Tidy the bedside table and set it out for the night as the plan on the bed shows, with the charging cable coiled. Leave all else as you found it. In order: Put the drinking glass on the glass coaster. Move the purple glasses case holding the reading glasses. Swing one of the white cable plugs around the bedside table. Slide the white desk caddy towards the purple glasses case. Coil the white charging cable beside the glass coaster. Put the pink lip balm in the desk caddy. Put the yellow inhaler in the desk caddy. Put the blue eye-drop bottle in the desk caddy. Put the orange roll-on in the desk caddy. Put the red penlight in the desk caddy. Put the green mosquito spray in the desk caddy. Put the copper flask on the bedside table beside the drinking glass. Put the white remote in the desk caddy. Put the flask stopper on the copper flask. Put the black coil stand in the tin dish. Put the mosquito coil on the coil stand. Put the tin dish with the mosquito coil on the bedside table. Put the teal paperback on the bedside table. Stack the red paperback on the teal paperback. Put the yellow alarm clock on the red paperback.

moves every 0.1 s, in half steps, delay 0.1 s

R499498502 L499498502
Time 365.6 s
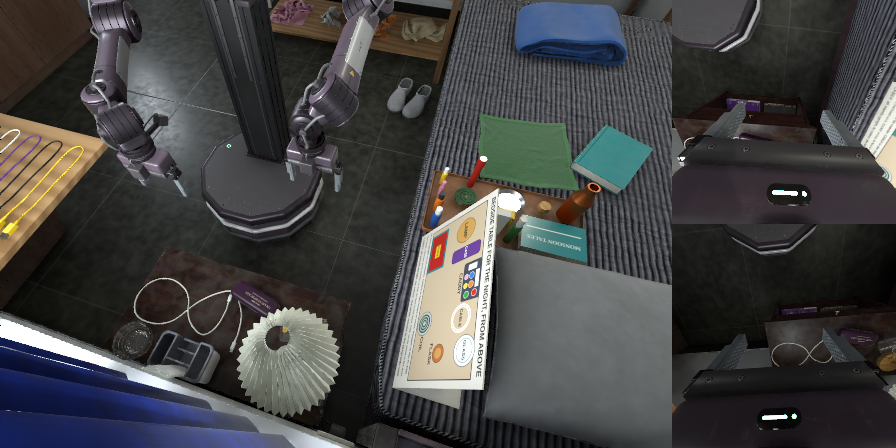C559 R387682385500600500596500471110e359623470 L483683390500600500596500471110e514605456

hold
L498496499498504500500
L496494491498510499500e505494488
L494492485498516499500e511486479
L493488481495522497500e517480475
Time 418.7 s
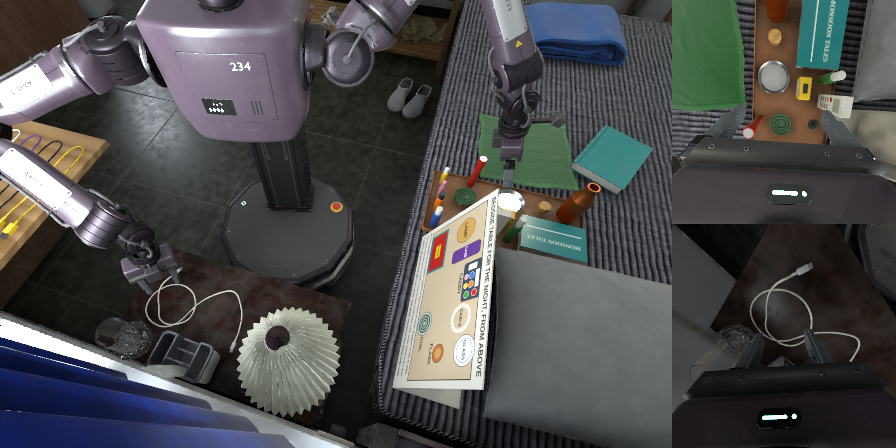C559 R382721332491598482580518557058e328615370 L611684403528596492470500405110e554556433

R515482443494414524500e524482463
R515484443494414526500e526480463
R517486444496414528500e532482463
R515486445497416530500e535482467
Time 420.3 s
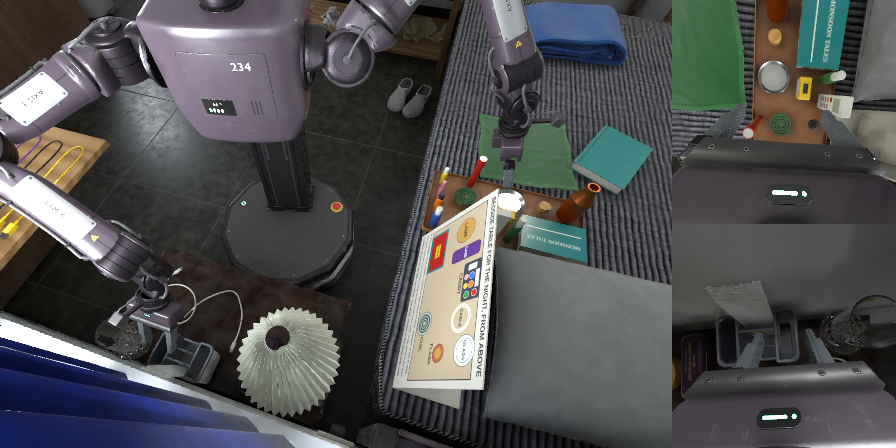C559 R392717294484585449405500530058e347609350 L611684403528596492470500405110e554556433

hold
hold
hold
R496508501500500498500
R494520499
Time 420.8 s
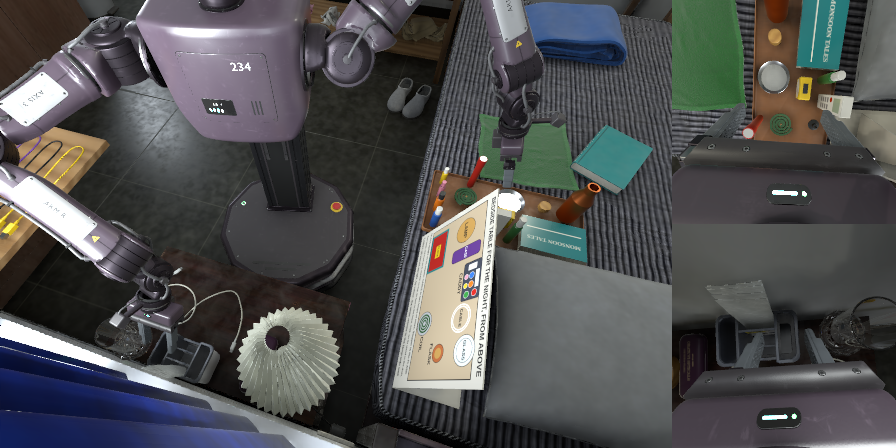C559 R392717294484585449404499529058e347610350 L611684403528596492470500405110e554556433

R494532499
R498540500500498500500e502532501
R499536502e499536506
R498524500e499524504
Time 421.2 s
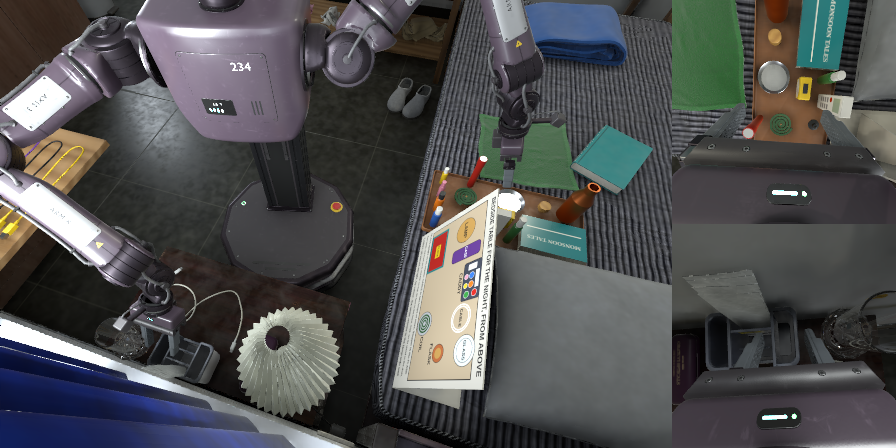C559 R392724293485585449404500529058e348614350 L611684403528596492470500405110e554556433

R500510500e500512502
hold
R499500502
R499500502500500500471
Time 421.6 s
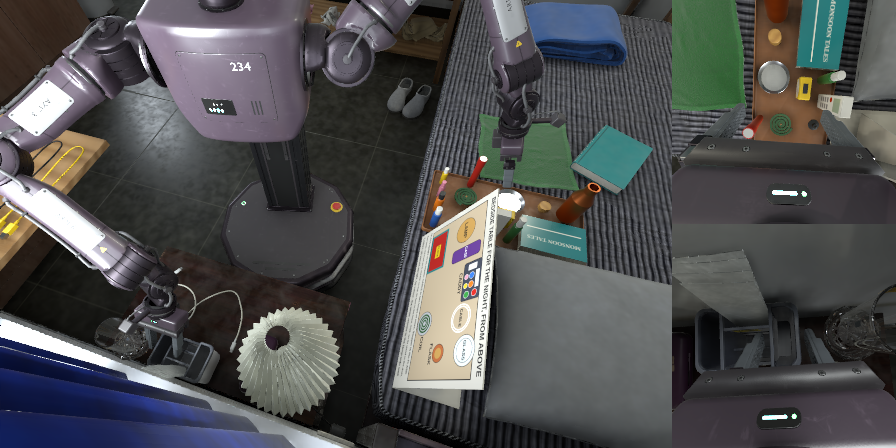C559 R392727293485585449404500529058e347617351 L611684403528596492470500405110e554556433

hold
hold
hold
hold
hold
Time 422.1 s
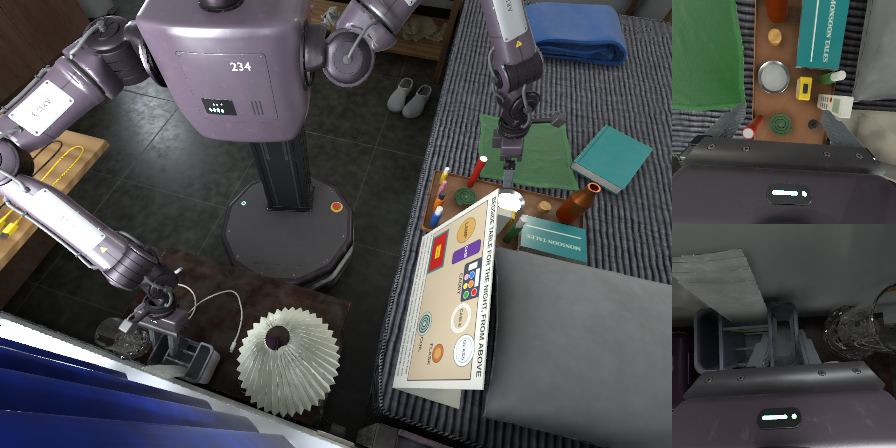C559 R392727294485585449404500529036e347617351 L611684403528596492470500405110e554556433

hold
R498494500500500498492
R498490500
hold
R500496502
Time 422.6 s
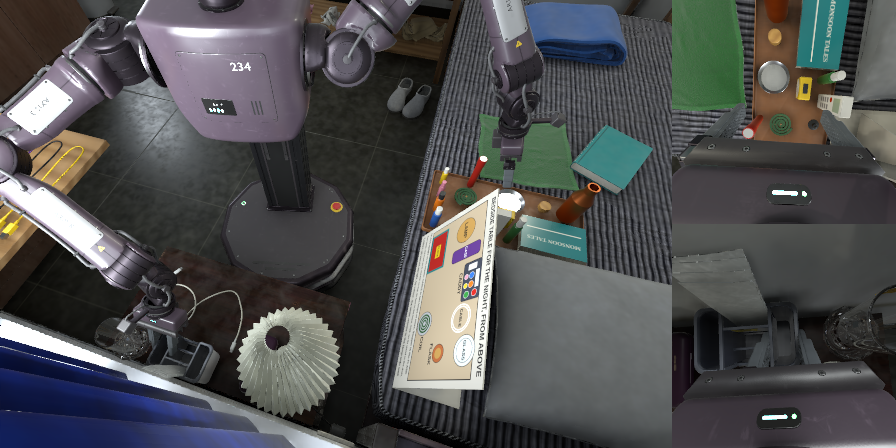C559 R391726294485585449404500528036e347617352 L611684403528596492470500405110e554556433

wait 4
R498498500
hold
hold
hold
R514498499
R530498497
